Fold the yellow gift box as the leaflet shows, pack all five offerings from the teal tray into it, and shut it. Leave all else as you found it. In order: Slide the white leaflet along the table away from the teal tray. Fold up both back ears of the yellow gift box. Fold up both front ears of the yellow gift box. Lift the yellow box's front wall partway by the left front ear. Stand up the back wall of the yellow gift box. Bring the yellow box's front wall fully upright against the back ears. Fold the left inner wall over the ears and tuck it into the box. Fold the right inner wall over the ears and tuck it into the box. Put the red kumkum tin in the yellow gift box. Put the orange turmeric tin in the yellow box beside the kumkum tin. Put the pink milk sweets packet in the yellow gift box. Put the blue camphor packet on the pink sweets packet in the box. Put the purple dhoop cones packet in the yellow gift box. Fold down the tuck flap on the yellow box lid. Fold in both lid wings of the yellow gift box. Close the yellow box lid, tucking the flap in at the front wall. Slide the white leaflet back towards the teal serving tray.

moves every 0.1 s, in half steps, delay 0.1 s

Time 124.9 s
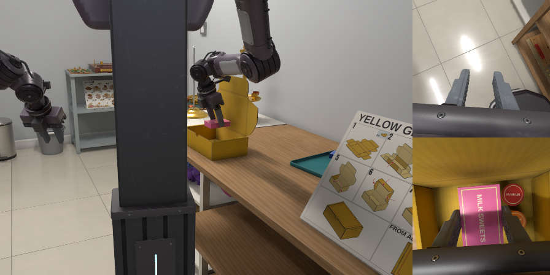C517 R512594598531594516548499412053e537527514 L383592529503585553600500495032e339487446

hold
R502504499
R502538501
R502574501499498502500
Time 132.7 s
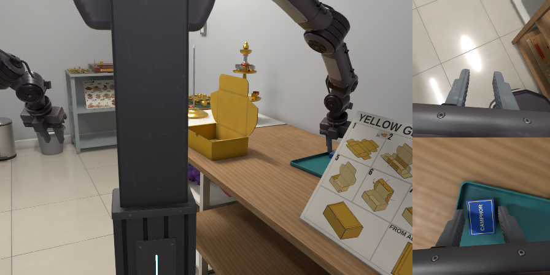C517 R621613575521594527578500438046e577506501 L383592529502585553600500495032e339487446

hold
R499498498500500500495
hold
R499498498500500500495
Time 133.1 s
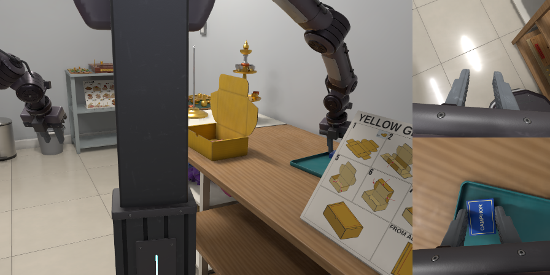C517 R621613575521594527578500438037e577506501 L383592529502585553600500495032e339487446

hold
hold
hold
R499496498500500500505
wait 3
R495466490
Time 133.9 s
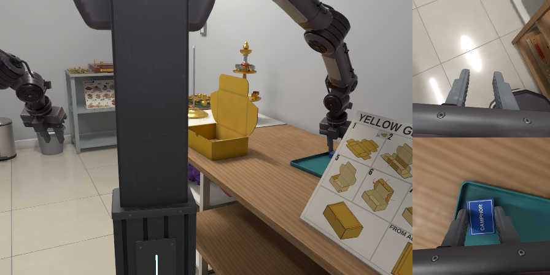C517 R621613575521594526578500438036e577506501 L383592529502585553600500495032e339487446

R489434482e544452451
R475424471e552430447
R459430462
R437446460
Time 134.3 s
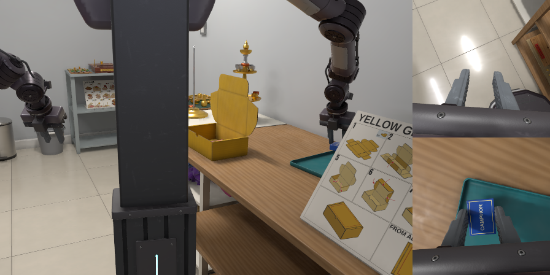C517 R619603572522594527578500438036e585497492 L384592529502585553600500495032e339487446

R417464464
R404480466
R399486469
R397490468e501498477
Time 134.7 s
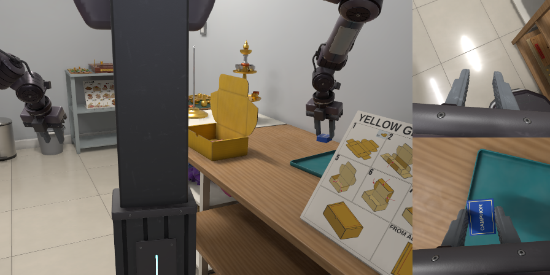C517 R602594564521594527578500438036e590486483 L383592529502585553600500495032e339487446

R397490466e499500483
R397490466e496508484
R399490469e495514490
R396492470e492524493
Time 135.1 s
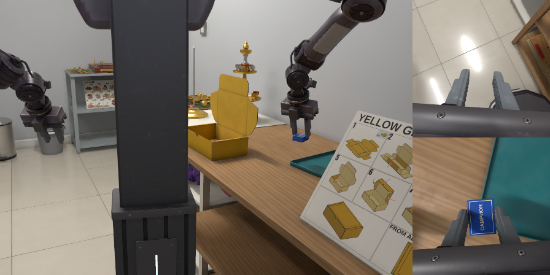C517 R579592558521594527578500438036e590487478 L383592529502585553600500495032e339487446

R396492470e487532496
R398494471500506500500e480546496
R398496473500512500500
R401498480500514500500
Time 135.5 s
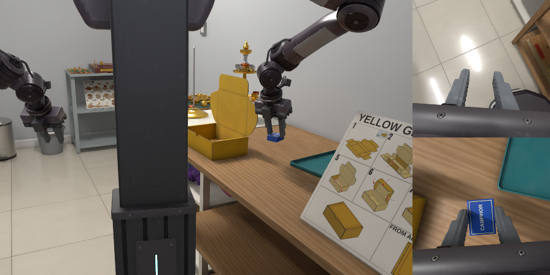C517 R557591551522594526577500436036e587493477 L383592529502585553600500495032e339487446

R404500492500514500500
R416500514499514502500
R429500539499514502500
R443500564500514500500
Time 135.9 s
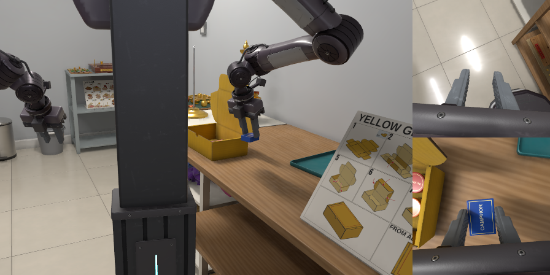C517 R536590550525594524570500428036e574513475 L383592529502585553600500495032e339487446

R453502584500514500500
R459500594502514501500
R460500596502514501500
R460500595500514500500
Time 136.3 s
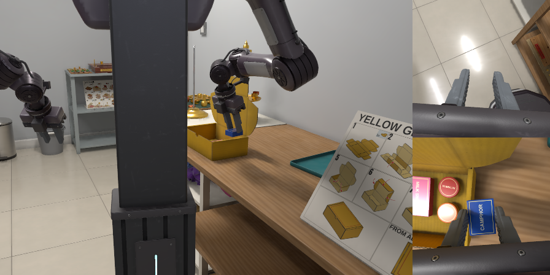C517 R525591568527594521562500421036e553529486 L383592529503585553600500495032e339487446

R460500595500514500500
R460498595502514501500e458484602
R463498593502514501500
R476498566502510501500
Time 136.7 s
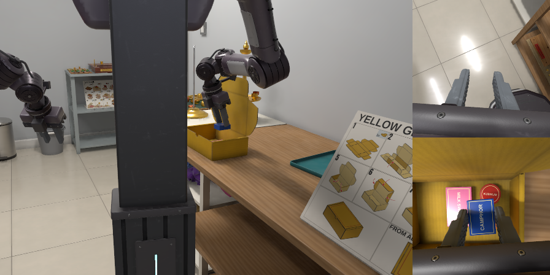C517 R515591589529594517553499415036e541529507 L383592529503585553600500495032e339487446

R492498527
hold
hold
hold
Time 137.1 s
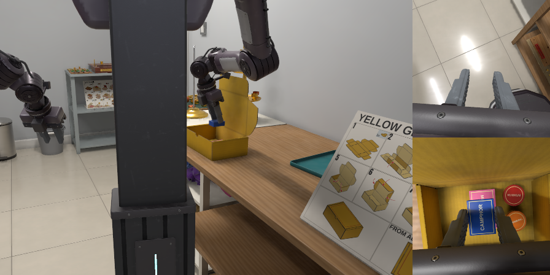C517 R512591598530594517549500413036e537527515 L383592529503585553600500495032e339486446

hold
hold
R502502499
hold
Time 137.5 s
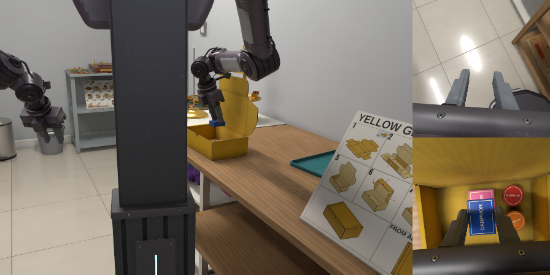C517 R512591598530594517549500413036e537527515 L383592529503585553600500495032e339487446

hold
hold
hold
R500528500
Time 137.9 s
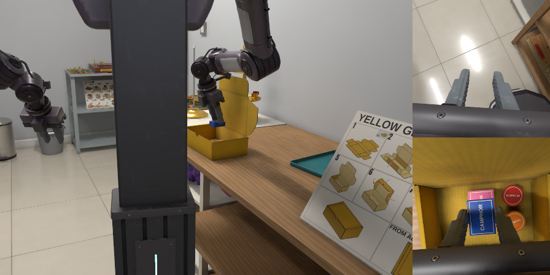C517 R512591598530594517549500413036e537526515 L383592529503585553600500495032e339486446

R502558501
R504566499
R502558499
R501542498
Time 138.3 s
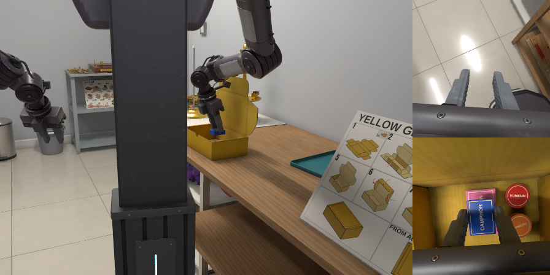C517 R512602598530594516549499413036e539525518 L383592529503585553600500495032e339486446

R501528498500500500510
R501514498
hold
hold
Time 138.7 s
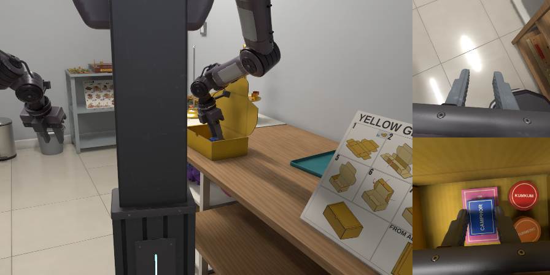C517 R512609598531594516549499413036e538524520 L383592529503585553600500495032e339486446

hold
hold
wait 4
R501496496
hold
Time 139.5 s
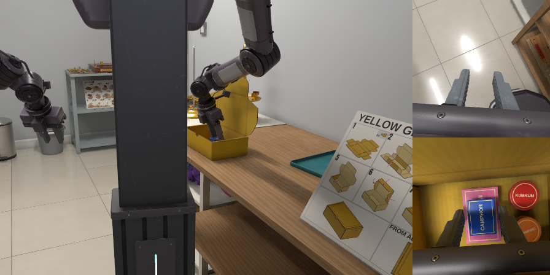C517 R512609598530594516549499413046e538524520 L383592529503585553600500495032e339486446

R503498497
hold
hold
R501456498
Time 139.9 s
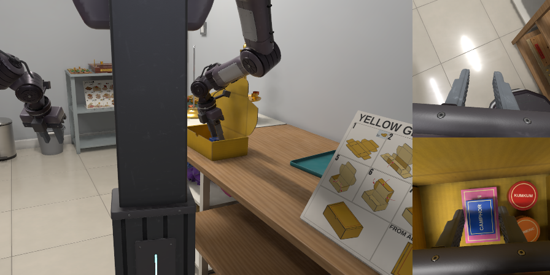C517 R512608598530594516549499413046e538524519 L383592529503585553600500495032e339486446

R503416490501502502506e506510481
R516426463501512502500
R529458434500524500500
R538482411498532499500
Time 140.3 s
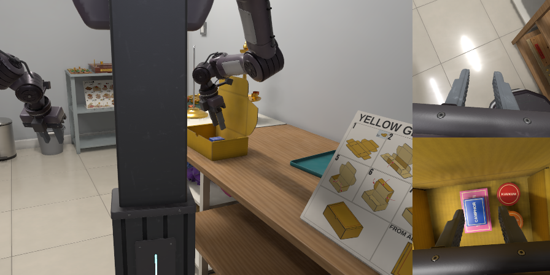C517 R514595593530594515543501410046e540527514 L383592529503585553600500495032e339487446

R543492400499534498500
R547496395501536498500
R547498395500538500500
R544498396498536499500
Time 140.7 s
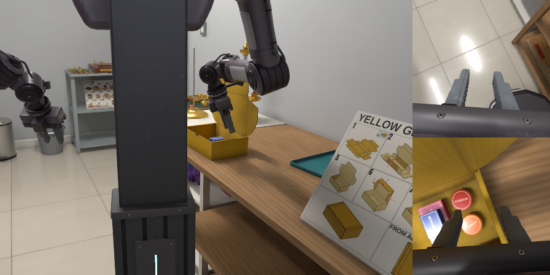C517 R524593572533594507518501402052e540533493 L383592529503585553600500495032e339487446

R543498400498536499500
R548498404500536500500e492496418
R557498411500536500500e497490420
R568498422498532499500e504484426
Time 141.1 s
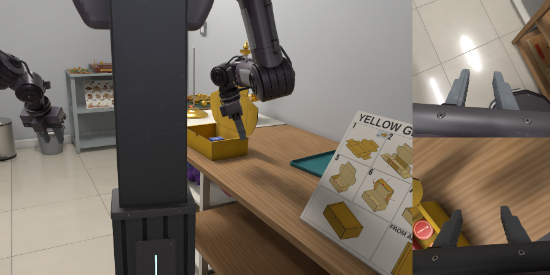C517 R534593551533594497491500400052e539534472 L383592529503585553600500495032e339487446

R579500432498528499500e499486437
R588500444501528498500e490488451
R591500449501528498500
R595500450500526500500
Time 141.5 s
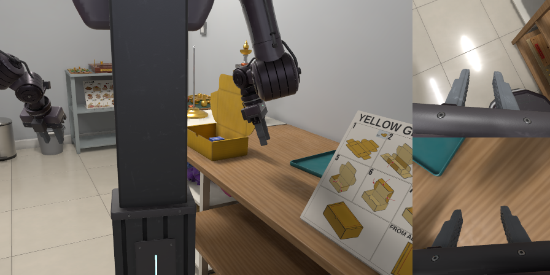C517 R551593537532594489468500405052e538531458 L383592529503585553600500495032e339487446

R595500450500526500500
R596502454500528500500
R598504461500528500500
R599506470500528500500
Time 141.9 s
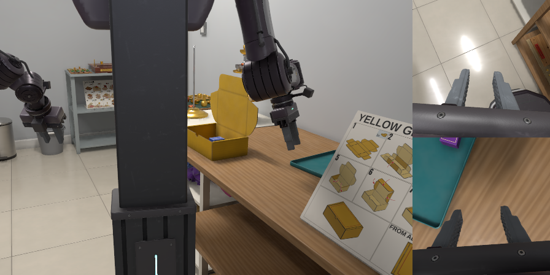C517 R572593526529594483449500414052e533530453 L383592529503585553600500495032e339487446

R602508475499528498500
R603512479499526498500
R603512484501526498500
R603512484500528500500
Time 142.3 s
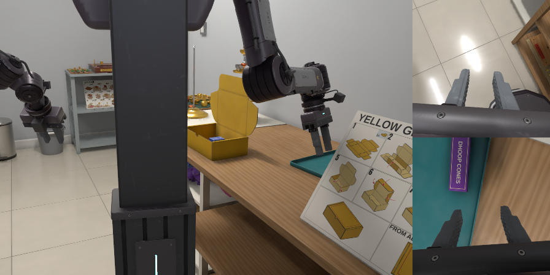C517 R594596521525594476433499426052e534532459 L383592529503585553600500495032e339487446

R595510483500526500500
R558506489501514498500
R520500496501504498500
hold
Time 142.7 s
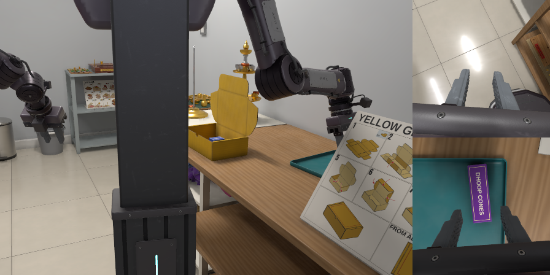C517 R611598519521594473422499437052e542532467 L384592529502585553600500495032e339487446

hold
hold
hold
R500502500
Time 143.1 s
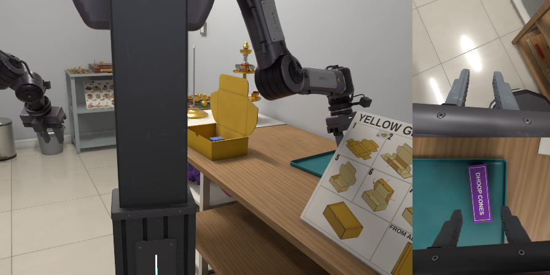C517 R610597519522594473422500437052e542532467 L383592529503585553600500495032e339487446

R498502499
hold
hold
hold
R510526488e520492496
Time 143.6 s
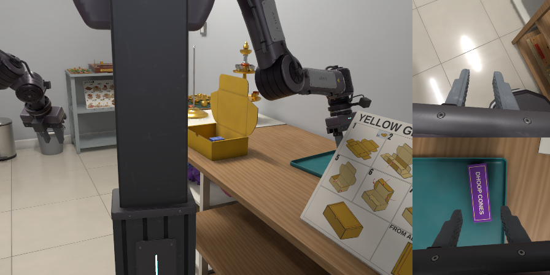C517 R610598519522594473422500437052e542532467 L383592529502585553600500495032e339487446

R519552479500498500500e535484490
R520558477
R516550482502498501500
R513536485
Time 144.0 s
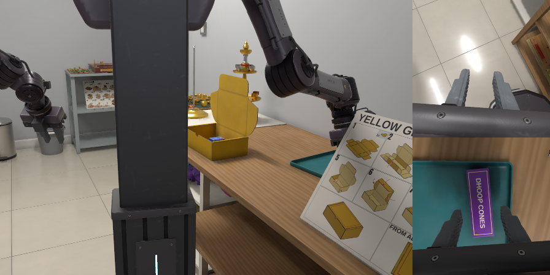C517 R613608515522594473423500436052e548529466 L383592529502585553600500495032e339487446

R508526488
R507524490
R507522490
R505514491
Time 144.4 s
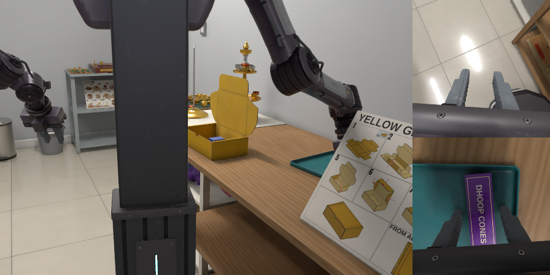C517 R615615513522594474423500436052e551528466 L383592529503585553600500495032e339487446

hold
hold
R500498500500500500495
hold
hold
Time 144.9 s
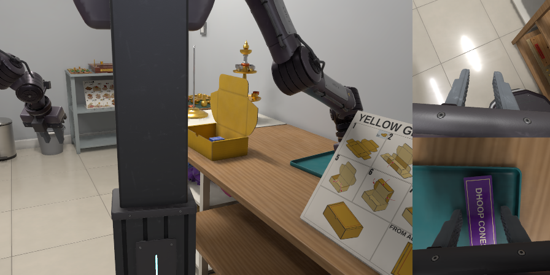C517 R616616512522594474423500436052e551528466 L383592529502585553600500495032e339487446

hold
hold
R499498498500500500495
hold
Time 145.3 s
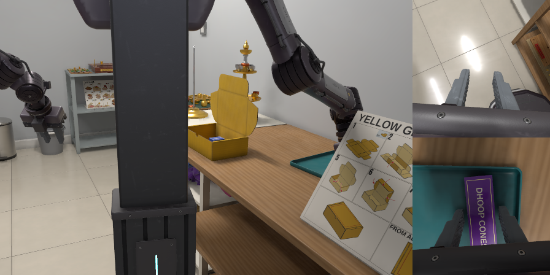C517 R616616512522594474423500436042e551528466 L383592529502585553600500495032e339487446

R501498498500500500495
hold
R501500498500500500495
hold
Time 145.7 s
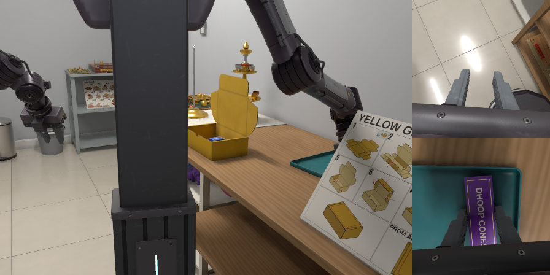C517 R616616512522594473423500436035e551528466 L383592529502585553600500495032e339487446

R499500498500500500495
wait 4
R494468506
R487438515
R471424525
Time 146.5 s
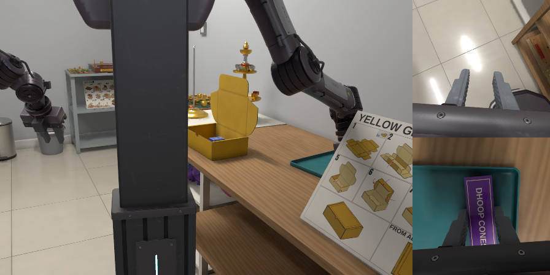C517 R615613513522594474423500436035e550528465 L383592529502585553600500495032e339487446

R453426531500498500500
R432442531500488500500
R415462524500478500500
R403478516500474500500
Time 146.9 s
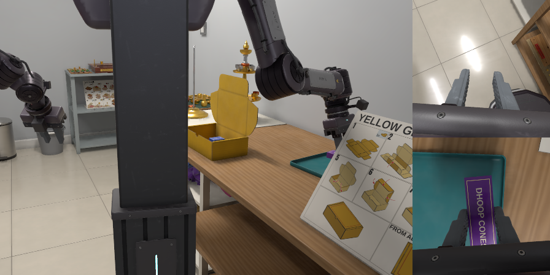C517 R606598519523594475426500433035e541532465 L383592529502585553600500495032e339487446

R398484513500474500500
R397488514499474502500e476494468
R400490519499472502500e489494476
R401492528499472502500
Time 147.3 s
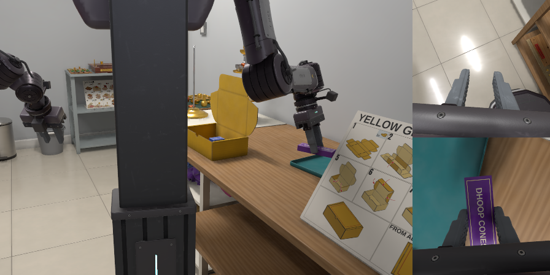C517 R584594523528594480441500419035e533531456 L383592529503585553600500495032e339487446

R403496535500474500500
R404498542500474500500
R406500547499472502500
R408500549499472502500
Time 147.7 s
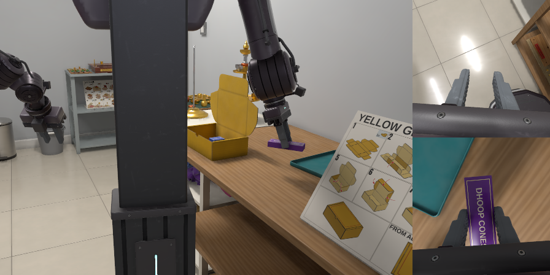C517 R559593532532594487461500408035e537529455 L383592529503585553600500495032e339487446

R408500549500472500500
R412500555502472501500
R419500561501472502500e499518565
R430500573499472502500
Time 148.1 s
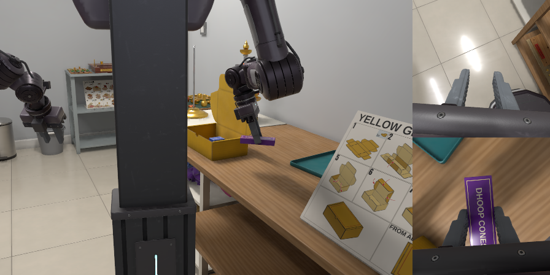C517 R541593542534594493480500402035e541531462 L383592529503585553600500495032e339487446

R439500582499472502500
R448500589500474500500
R452500594502472501500
R455500597501472502500
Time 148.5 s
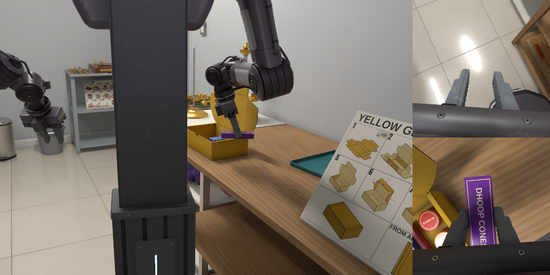C517 R527593560535594500500499400035e539534480 L383592529503585553600500495032e339487446

R457500598501472502500
R455498597502472501500
R454498597500472500500
R454500597499472502500
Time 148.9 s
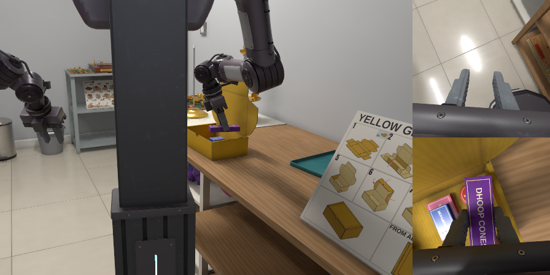C517 R517594582534594507522500402035e537532501 L383592529503585553600500495032e339487446

R454500597501472502500e477460602
R454498595502472501500e473450601
R458498588502474501500
R475498553501484502500
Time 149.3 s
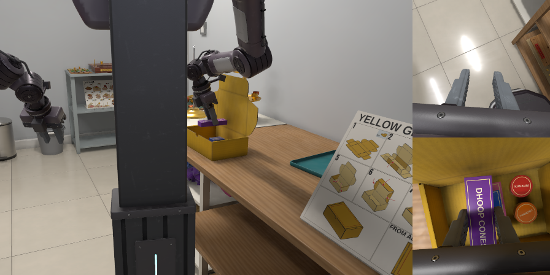C517 R507594604532594514542499409035e532524523 L383592529503585553600500495032e339487446

R493496517
hold
R502498494
hold
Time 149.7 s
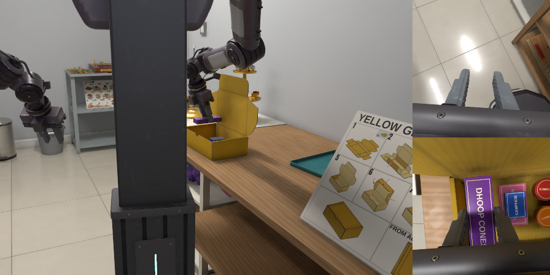C517 R503594611530594517548500412035e529520529 L383592529503585553600500495032e339486446

hold
R501540498
R501578498
R503588497
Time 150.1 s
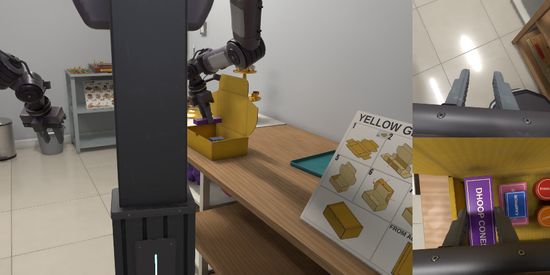C517 R503597611530594516548500412035e528519529 L383592529503585553600500495032e339486446

R502576499
R505556497
R502534499502498501510
R501516496500498500509
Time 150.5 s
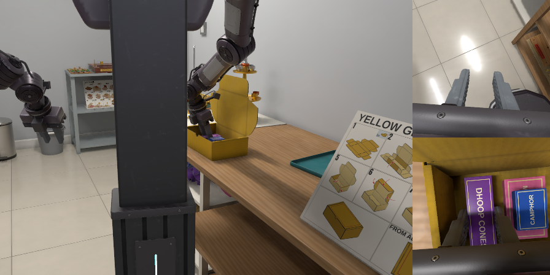C517 R503614611530594516548500412035e521517533 L383592529503585553600500495032e339486446

R503502497500500500500
hold
hold
hold
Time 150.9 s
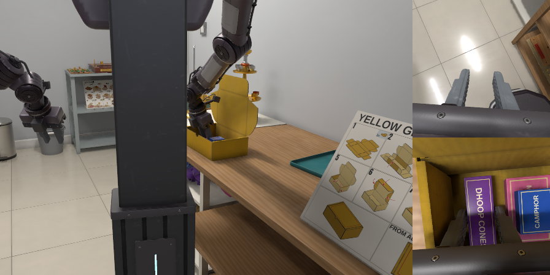C517 R503616611530594517549500413045e519516533 L383592529503585553600500495032e339486446

hold
R501496496
hold
hold
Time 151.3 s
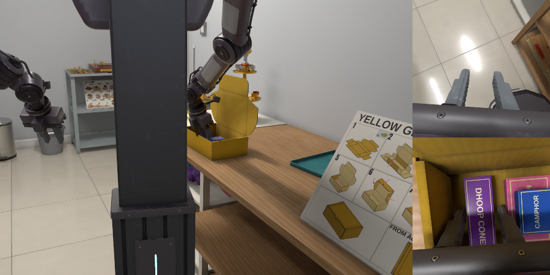C517 R503616611530594517549500413044e519517533 L383592529503585553600500495032e339486446

hold
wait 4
R501452496 L499496496
R499410496e555512484 L495496494
R504398493500498500500e545508484
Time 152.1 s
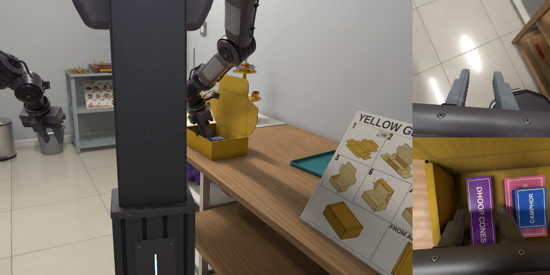C517 R503609611530594517549500413044e522518532 L382592529503585553600500495032e339486446

R502412486500494500500 L501498496
R496444474502484499500
R487476460505472497500
R482492450506464495500
